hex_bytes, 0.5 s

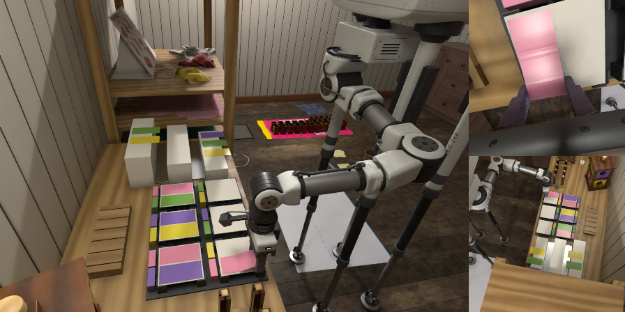R 80 612 454, -1 100 0, -20 0 98, 50. Base. Camera 659, 2 55 83, 100 -4 0

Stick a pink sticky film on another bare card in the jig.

8067FD7FA7F67F7802703800800800
